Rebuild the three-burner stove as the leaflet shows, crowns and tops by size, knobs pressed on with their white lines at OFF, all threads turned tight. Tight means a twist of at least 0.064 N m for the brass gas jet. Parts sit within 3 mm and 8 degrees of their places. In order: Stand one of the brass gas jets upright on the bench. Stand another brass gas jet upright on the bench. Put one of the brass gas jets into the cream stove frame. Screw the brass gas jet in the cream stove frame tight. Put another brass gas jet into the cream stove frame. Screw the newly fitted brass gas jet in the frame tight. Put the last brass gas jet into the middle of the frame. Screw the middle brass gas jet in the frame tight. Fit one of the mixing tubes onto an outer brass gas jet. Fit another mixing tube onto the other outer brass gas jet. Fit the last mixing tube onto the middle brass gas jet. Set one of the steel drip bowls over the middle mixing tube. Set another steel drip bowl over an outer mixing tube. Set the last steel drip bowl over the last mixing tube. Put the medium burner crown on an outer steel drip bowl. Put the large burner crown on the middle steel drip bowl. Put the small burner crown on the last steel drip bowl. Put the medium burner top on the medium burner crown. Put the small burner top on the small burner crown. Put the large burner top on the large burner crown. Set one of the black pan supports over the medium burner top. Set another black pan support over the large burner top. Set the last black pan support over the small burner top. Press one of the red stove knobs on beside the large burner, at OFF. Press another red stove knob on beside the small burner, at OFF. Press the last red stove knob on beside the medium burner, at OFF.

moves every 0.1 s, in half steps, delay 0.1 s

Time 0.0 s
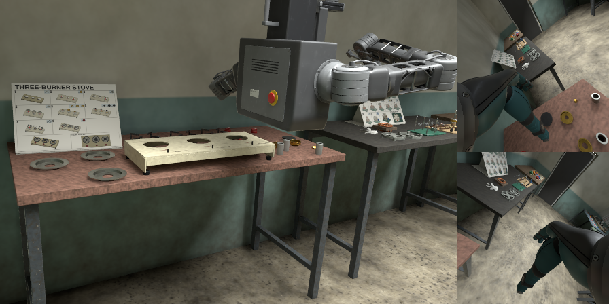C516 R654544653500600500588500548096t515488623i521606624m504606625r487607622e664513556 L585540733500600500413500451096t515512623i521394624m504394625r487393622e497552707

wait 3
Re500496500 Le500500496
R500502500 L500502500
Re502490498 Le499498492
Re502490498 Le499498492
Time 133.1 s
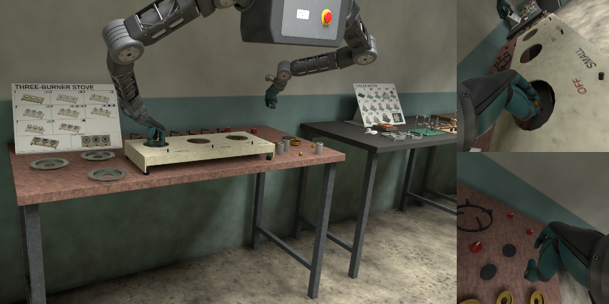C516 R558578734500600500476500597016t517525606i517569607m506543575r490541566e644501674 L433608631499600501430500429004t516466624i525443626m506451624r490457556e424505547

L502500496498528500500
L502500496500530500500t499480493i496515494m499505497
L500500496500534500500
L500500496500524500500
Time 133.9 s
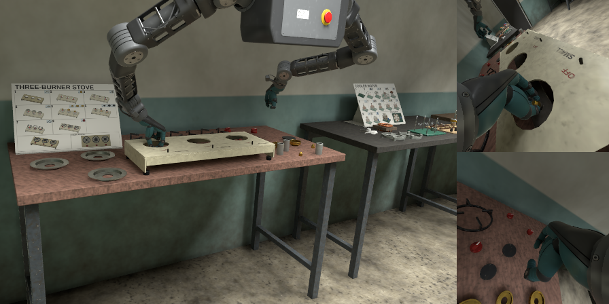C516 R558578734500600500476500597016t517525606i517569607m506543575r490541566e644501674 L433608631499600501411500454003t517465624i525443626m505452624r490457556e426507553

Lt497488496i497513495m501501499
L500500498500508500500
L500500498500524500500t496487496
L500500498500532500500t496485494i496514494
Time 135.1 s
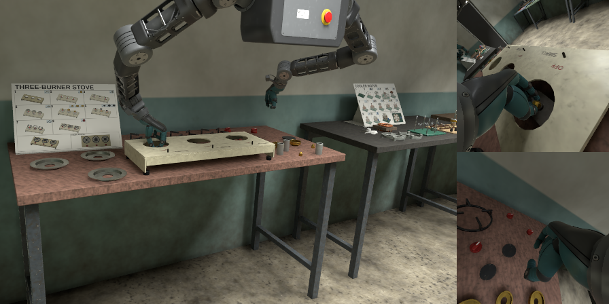C516 R558578734500600500476500597016t517525606i517569607m506543575r490541566e644501674 L434608632499600501401500487000t511463623i526444626m506455623r490457555e428508563

Lt506487496i494514495m500500501
Lt502495499i497504499m500499500
Lt500501500i499498500m500498500
Lt500503500i500497500m500496500
Lt500505500i501494500m500494500
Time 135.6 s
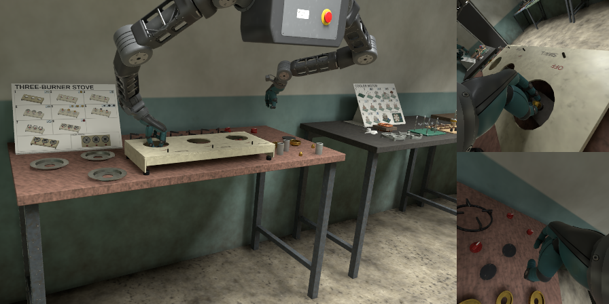C516 R558578734500600500476500597016t517525606i517569607m506543575r490541566e644501674 L434608631499600501401499487000t510464623i527443626m506455623r490457555e428508563

Lt503510500i500491499m500485501r500502504
Lt503507501i498494499m501482501r500501505
Lt504502501i497498499m501478502r500500507
L502500498500498500500i497501500m501483502r500501506
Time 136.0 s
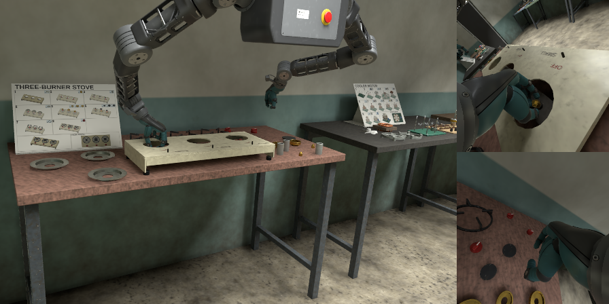C516 R558578734500600500475500597016t517525606i517569607m506543575r490541566e644501674 L433608631499600500401499487018t512472623i527435625m506443623r490459559e428508563

L498500500500484500500m500497501r500501505
L500500502500468500500m500504501r500502503
L502502500500450500500m500507501
L502500500500438500500
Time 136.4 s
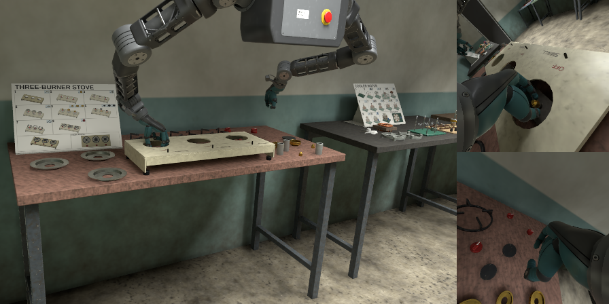C516 R558578734500600500475500597016t517525606i517569607m506543575r490541566e644501674 L433609631499600500403499477022t515470624i524436625m506432625r490459565e427508560

L498498498500442500500m500502500e488490449
L500498500502454500500
L500500502502474500500
hold
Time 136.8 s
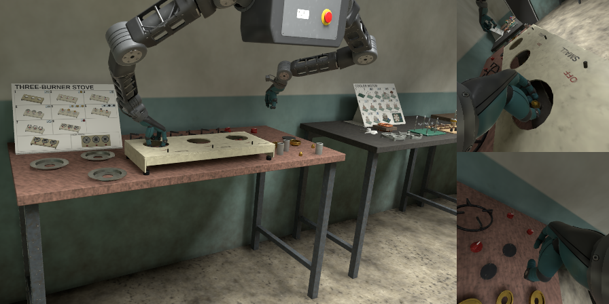C516 R558578733500600500475500597016t517525606i517569607m506543574r490541566e644501674 L433608631499600500418499443019t515470624i524436625m507436625r490460566e425507550

hold
hold
hold
L500500500
hold
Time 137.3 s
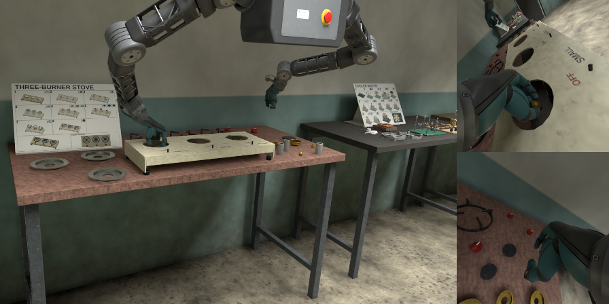C516 R558578733500600500476500597016t517525606i517569607m506543575r490541566e644501674 L433609631499600500420499439019t515470624i524436625m506436625r490460566e425507549

L502500500
hold
L502502500
hold
hold
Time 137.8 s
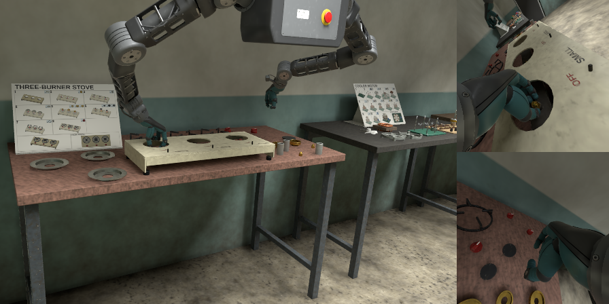C516 R558578733500600500476500597016t517525606i517569607m506543574r490541566e644501674 L434609631499600500420499440019t515470624i524436625m506436625r490460566e425507549

hold
L502498498
L502498498500500498500t500496500i500505500m500505500
hold
Lt500496500i500505500m500505500
Lt500501500i500505500m500505500
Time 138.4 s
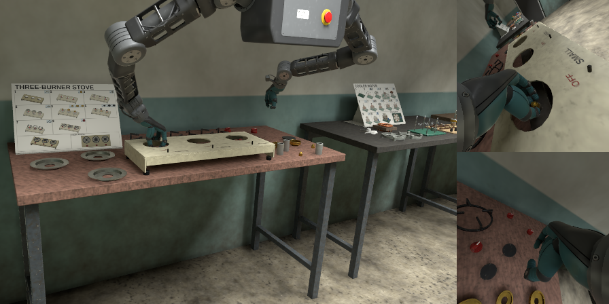C516 R558578733500600500476500597016t517525606i517569607m506543575r490541566e644501674 L434609631500600500420500439014t515468624i524440625m507440625r490460566e425507549

Li500505500m500505500
Li500506500m500501500
Lt501494499i499502499m500502499
Lt502485496i498504498m499505497r500499498
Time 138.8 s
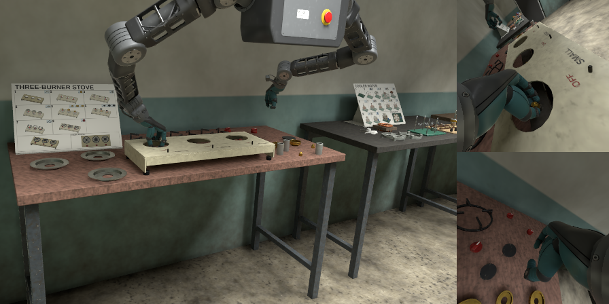C516 R558578734500600500476500597016t517525606i517569607m506543575r490541566e644501674 L434608631500600500420500440011t515470624i525444626m507444626r490460566e425507549

Lt502482494i498505497m499507496r500500497
Lt501485495
Lt501486496i498508497m500507497r500500497
L500498502500510500500r500500497
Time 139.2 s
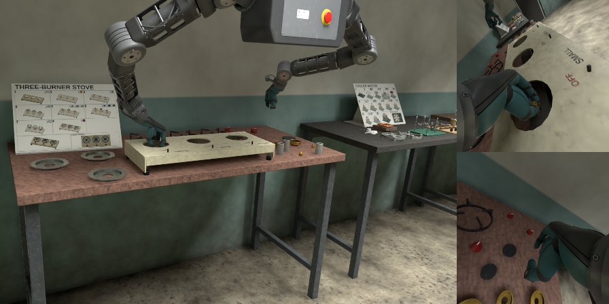C516 R558578733500600500476500597016t517525606i517569607m506543575r490541566e644501674 L434609630500600500420500440007t515466624i524444625m506444625r490460563e425507549

L500498500500520500500
L500500500500528500500r500499497
L500500500500532500500
L502500500500534500500
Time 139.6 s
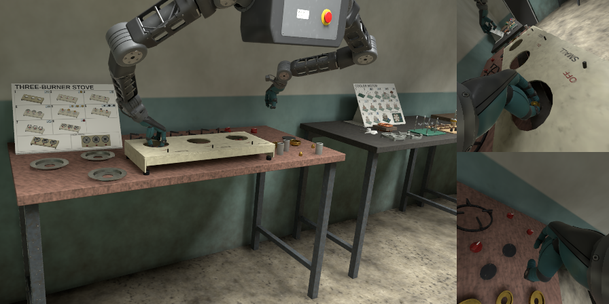C516 R558578733500600500476500597016t517525606i517569607m506543575r490541566e644501674 L434609631500600500414500449007t516466624i524443625m506444625r490460560e426507552

L502500500500534500500t499486495r500499498
L500500500500532500500e502498532
L500500498500532500500t497483494i498509496r500499498
L500498498498530500500t496481493i498511496m500506497r500499499
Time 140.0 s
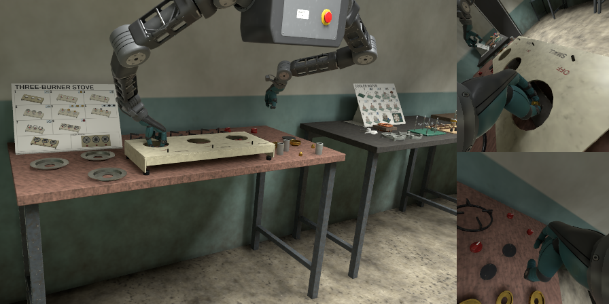C516 R558578734500600500476500597016t517525606i517569607m506543575r490541566e644501674 L434609631500600501405500470007t518466624i523443626m506446625r490458557e427508558

L502500498498526500500t496480492i498512495m500507496
L502500498500516500500t495480492
L502498498500508500500
hold
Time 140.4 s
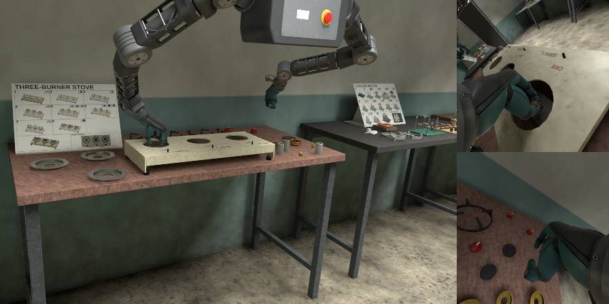C516 R558578734500600500476500597016t517525606i517569607m506543575r490541566e644501674 L434609631500600501401500487006t519465624i524443625m506446625r490457556e427508562

hold
L500498498500510500500t494480492
L500500498500520500500
L500498498500528500500
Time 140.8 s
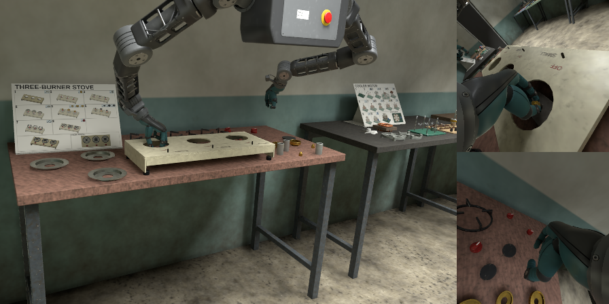C516 R558578734500600500476500597016t517525606i517569607m506543575r490541566e644501674 L434609631500600500401500489006t519465624i524443625m506446625r490457556e428508563

L500498498498532500500t493480492m500507497
L500498498498534500500
L500498496498534500500t491481492m500506497
L500500496500534500500
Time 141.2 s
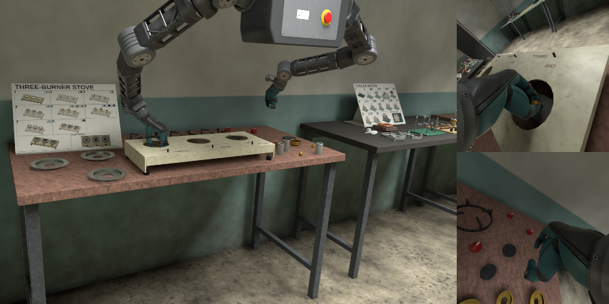C516 R558578734500600500476500597016t517525606i517569607m506543575r490541566e644501674 L434609631500600500401500513006t519465624i524442626m506446625r490457556e430509570

L500500496500534502500
L497500494500530502500i497514495
L493498495498526502500t510486496i498511496m499506497
L492498497498516502500m499506497e502492518
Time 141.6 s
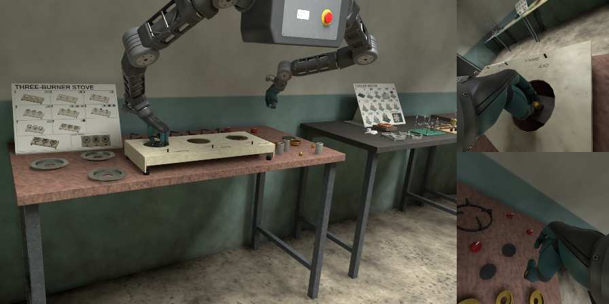C516 R558578734500600500476500597016t517525606i517569607m506543575r490541566e644501674 L435609631500600501405500532000t505455619i524445625m507449623r490457556e431509574

Li498511496
Lm499509496
Lt509492497
Li497511496
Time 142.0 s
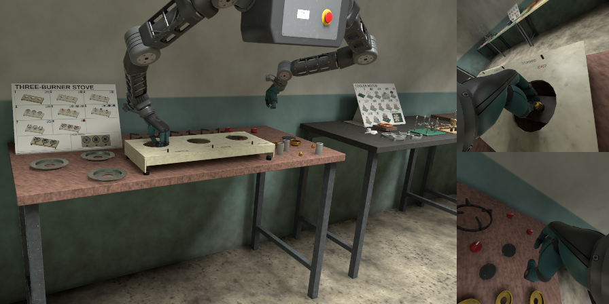C516 R558578734500600500476500597016t517525606i517569607m506543575r490541566e644501674 L436608631500600500408500539000t508451619i524446625m506445625r490457556e432508576

Rt500499501i499501502 Lm499512494
Rt501495508i499508511m499501511
Rt502485516i500522517m498513533
Rt499474516i504531514m499542547 Lt508493498
Rt499470509i506525506m501555539
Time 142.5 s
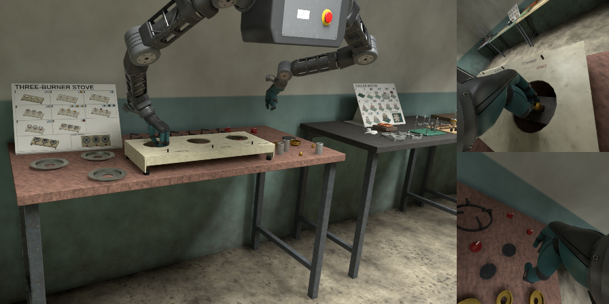C516 R558578734500600500476500597035t518516618i516584622m505547597r490541566e644501674 L436608631500600500408500539000t508451619i524447625m506444626r490457556e432508576

Ri506515500m502545518
Rt499489499i504505499m501523503 Li498511496m499513493
Rm500513499 Lm499513494
Rt499498500i501501500 Lt509493497i497511496m499512494
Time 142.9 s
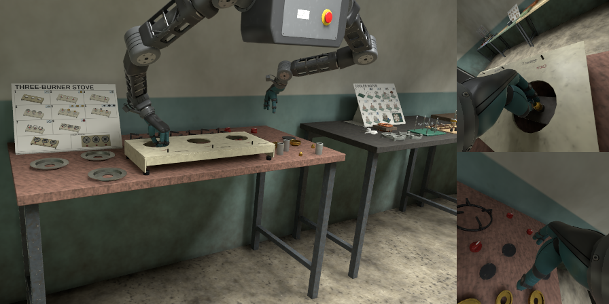C516 R558578734500600500476500597096t516490623i523605624m506599625r490541566e644501674 L436608631500600500408500539000t508451619i524447625m507444627r490457556e432508576

Rt499498500i500501500 Lm498513494
Rt499500500i500499500m500499500
R505506487500502500500t499516501i500485501m500487500 Lt508496499i498509496m499511494
R519516470500504500500t500513501 Lt507503502i499503498m501506496r500502504
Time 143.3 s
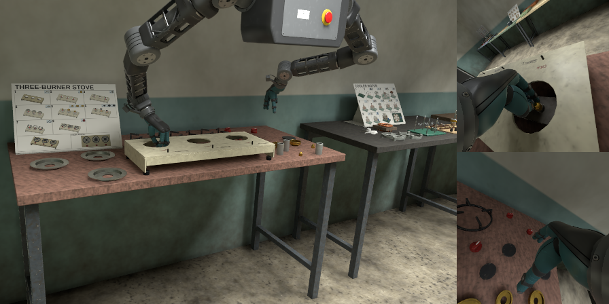C516 R558578733500600500476500597096t515488623i523604625m506605625r490541566e644501674 L436608631500600500408500539000t509450619i523447626m505445627r490457556e432508576

R534530448500508500500t500513501i500487500m500488500 L485486496t505520505i500489500m501491498r500502508
R546540432500512500500i500488500m500488500 L485462496t504523505i500486500m501489498r500501507
R551546421500512500500t500503498i500487500m500488500 L483440494t506527506i500484500m500490499r500501506
R555546419500512500500t500508499i500487500m500488500 L487430491500496500500t507519503i500492500
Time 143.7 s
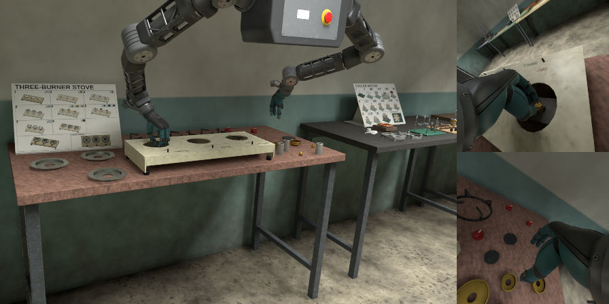C516 R566584723500600500482500598068t515504625i524585625m506588625r490541566e648498670 L434604631499600500408499539016t512467623i523437625m506436625r490459563e430506574

R559546421500512500500t500511500i500488500m500488500 L480440488500486498500t503505501i500498500
R559546423500514500500t500512500i500489500m500488500 L461460478500472500500t500498500m500499500r500500501
R557546421500514500500t500511500i500495500m500489500 L448478468500464500500
R559546421500514500500t500510500i500496500m500495500e518490480 L445484464500460500500e480480446
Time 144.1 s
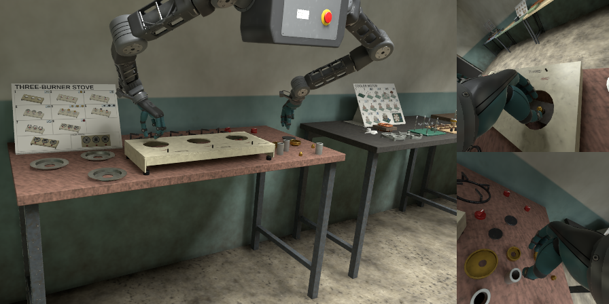C516 R577593707499600500490500600041t515515624i524570625m506573625r490541566e654495665 L428593627499600500404499527029t515476625i523432625m506433625r490460566e424501565

R557546421500512500500t500499500i500499500m501500500 L443484464500460498500e482480450
R555546421500512500500t500503499i500495499m500498499r500500499 L439484465500460500500
R550540428500510500500t500504500i500499500m500498500r500499500 L441486463500462500500
R542532443500508500500t500505500m500498500 L443486462500462500500
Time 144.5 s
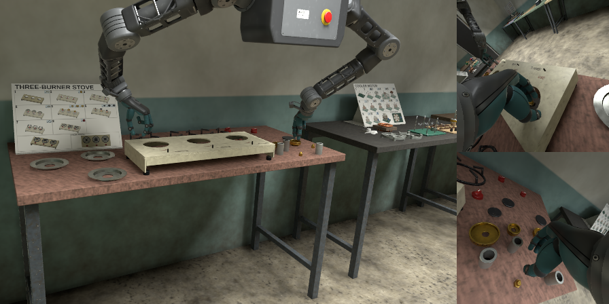C516 R589602691499600500499500600033t515520624i524567625m506569625r490541565e658494661 L417590620499600500400499500027t515474625i524432625m506432625r490460566e420497555

R526520467500506500500t500504501r500500501 L443484464500462500500
Rt500503500i500499500m500498500r500501500 L441484465500462500500
R502502498t500507498i500496499m500496499r500501498 L441484465500460500500
Rt500501500i500501500m500501500r499500500 L443486464500460500500
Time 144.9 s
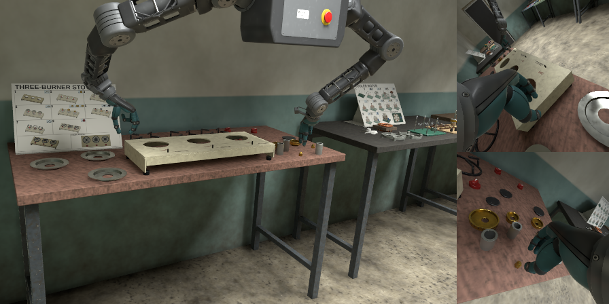C516 R594606685499600500502500600026t515526625i524567625m506567625r490540566e659495657 L406587612500600500404500474027t515474625i524432625m506432625r490460566e419494545

R500500500i500502500m500502500r500500501 L443484464500462500500e496478462
L441484465500462500500
L441484465500462500500
L441486465500460500500
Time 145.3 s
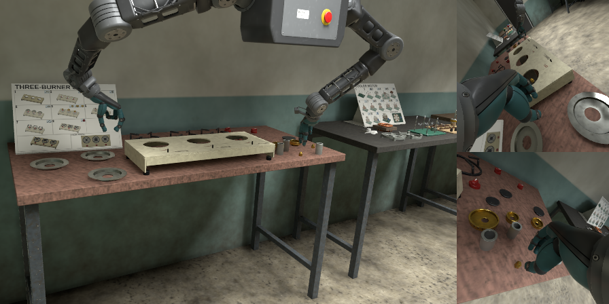C516 R594606685499600500502500600027t515526625i524568625m506568625r490541566e659495657 L394584605500600500414500449027t515474625i524432625m506432625r490460566e418491537

L443486464500462500500
L441484465502462502500
L443484462500462502500
L443484462500460500500
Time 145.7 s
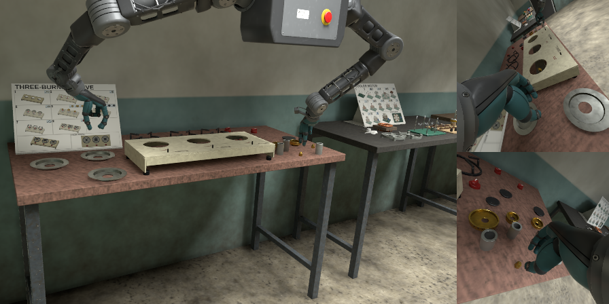C516 R593606685499600500502500600027t515526625i524568625m506568625r490541566e659495657 L383581598500600500431500428027t515474625i524432625m506432625r490460566e418488531

L446486468500462500500
L450488470500468500500
L467490480500478500500
L485496490
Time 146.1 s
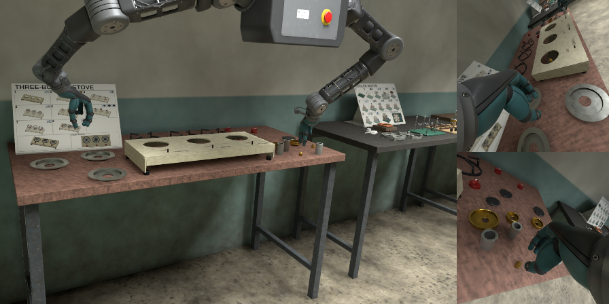C516 R594606685499600500502500600027t515526625i524568625m506568625r490541566e659495657 L373578591500600500450500413027t515474625i524432625m506432625r490460566e419486526

hold
hold
L500500500
R498504498
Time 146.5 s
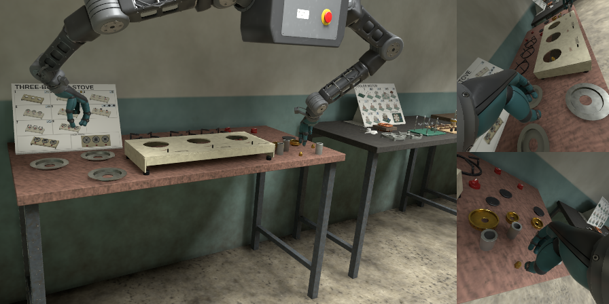C516 R594606685499600500502500600027t515526625i524568625m506568625r490541566e659495657 L372578591500600500453500412027t515474625i524432625m506432625r490460566e419486526

R493520493500496498500
R489538489500494498500
R489546489
R493544493500496500500
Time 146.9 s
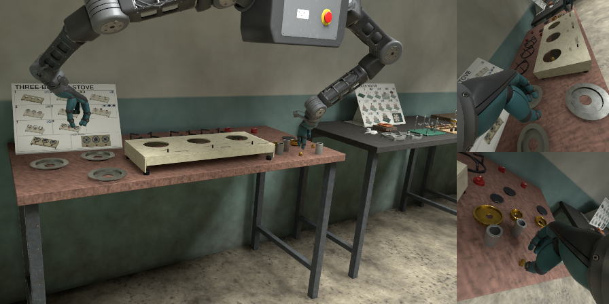C516 R592611684500600500500500600027t515526625i524568625m506568625r490541566e658499655 L372578591500600500452500412027t515474625i524432625m506432625r490460566e419486526

R498538496
R500532498
R500520500
hold
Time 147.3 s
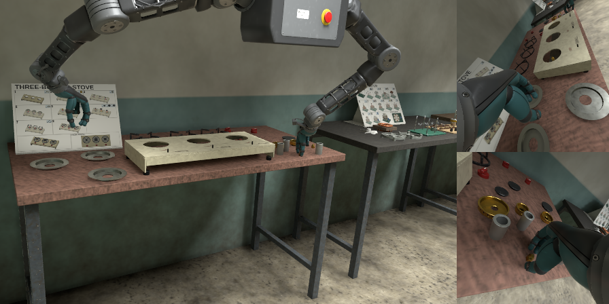C516 R592618683500600500498500600027t515526625i524568625m506568625r490541566e656505651 L371577591500600500452500412027t515474625i524432625m506432625r490460566e419486526

hold
Rt500506499i500496500m500496500
hold
Ri500496500m500496500
Rt500503500i500496500m500496500
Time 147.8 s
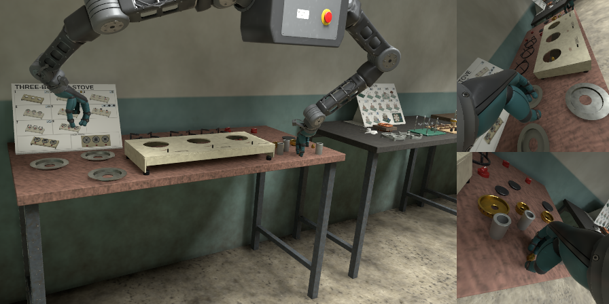C516 R592618683500600500498500600019t515530624i524565625m506565625r490541566e656506651 L372578591500600500452500412027t515474625i524432625m506432625r490460566e419486526

Rt500502500i500496500m500496500
Rt500502500i500496500m500496500
Rt500503500i500496500m500496500
Rt500503500i500496500m500496500
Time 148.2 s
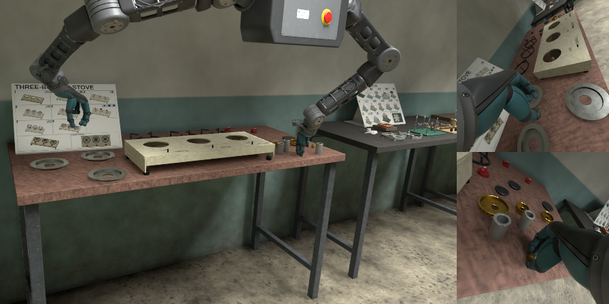C516 R592618683500600500498500600014t515532624i524561625m506561625r490541566e656506651 L372578591500600500452500412027t515474625i524432625m506432625r490460566e419486526

Rt500499500i500496500m500495500
Ri500495500m500501500
Rt500505499i500499499m500498499r500500499
Rt501513497i499498499m500497498r500500497
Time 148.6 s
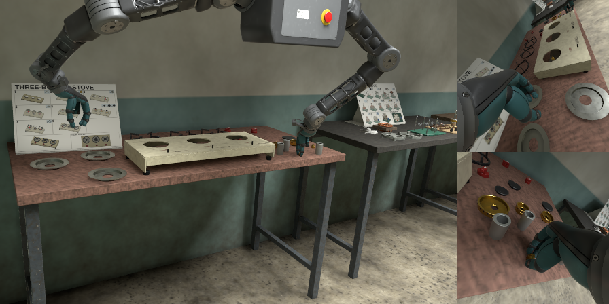C516 R592618683500600500498500600011t515531624i524557626m506558626r490541566e656506651 L372578591500600500452500412027t515474625i524432625m506432625r490460566e419486526

Rt502518495i499496498m500493497
Rt501512496m500494497r500500497
R500494500i499494498m499493497r500500497
R500470500t500509497r500500497
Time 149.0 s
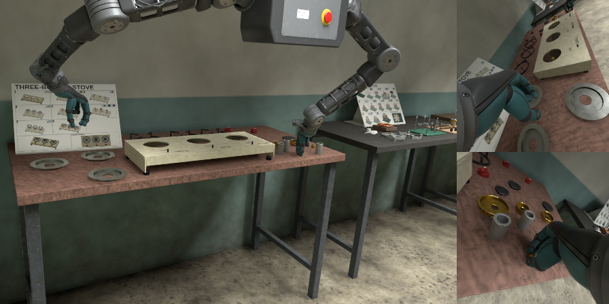C516 R592618683500600500498500600007t516536624i524558625m507558625r490541563e656506651 L372578591500600500452500412027t515474625i524432625m506432625r490460566e419486526

R500440500i498494498r500500497
R502410502r500500497e521428544
R498398500e516416554
R490412499500492500500t501512496i499494498r500501497
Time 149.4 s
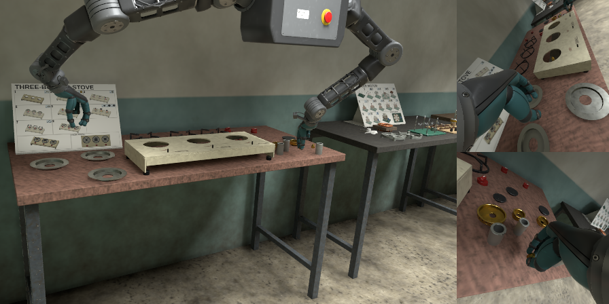C516 R592608683500600500498500600007t516535624i524557625m505557625r490541560e659498655 L372578591500600500452500412027t515474625i524432625m506432625r490460566e419486526

R480438498500482500500t501514495i499493497m500493497
R478466499500472500500t501516495i499492497m500492497
R478482501500464500500t500510497i499495498m500495498r500501499
R480494498500460500500
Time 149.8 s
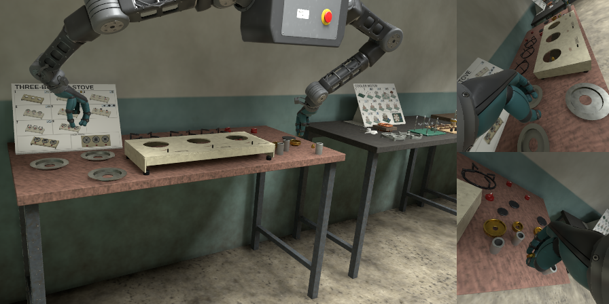C516 R588594683500600501485499599006t516536624i524557625m505557625r490542557e660484664 L372578591500600500452500412027t515474625i524432625m506432625r490460566e419486526

R478496499500460500500r499501499
R476498499500460500500
R472498501500460500500
R472500499500460500500
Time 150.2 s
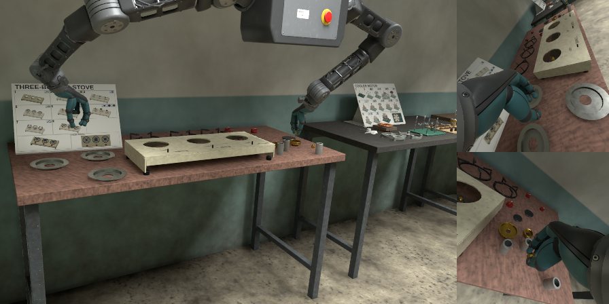C516 R584593683500600501461499592007t516536624i524557625m505558625r489543556e659482666 L372578591500600500452500412027t515474625i524432625m506432625r490460566e419486526

R472500499500460500500
R474500499500460500500
R474500499500460500500
R474500499498460502500
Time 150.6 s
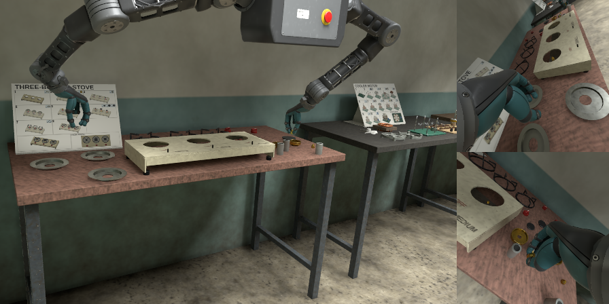C516 R578593682500600501437500578007t516536624i524557625m505558625r489543556e659481667 L372578591500600500452500412027t515474625i524432625m506432625r490460566e419486526

R472500499498460502500
R472500499500460500500
R471500497500460500500
R473500497500460500500
